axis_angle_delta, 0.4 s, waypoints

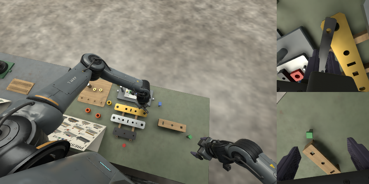R 350 -300 212, 0 0 -100, -98 18 0, 94. L 404 128 84, 0 0 -100, -95 30 0, 18. Base. Camera 206 31 940, 30 20 -93, 56 -83 0

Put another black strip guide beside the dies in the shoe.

right position: 0.0 0.0 0.0
left position: 2.3 5.9 0.4; rotation: 0.00 0.00 1.00 22.3; gripper: 0.0
base: 0.0 0.0 0.0
